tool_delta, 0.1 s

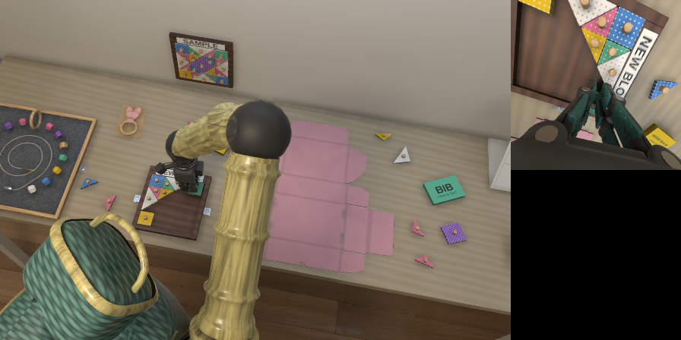R -156 1407 697, 0 100 0, 11 0 99, 11. Base. Camera 2251, 3 88 47, 100 -3 0

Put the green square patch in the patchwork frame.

R499501506500500500496 B500500500
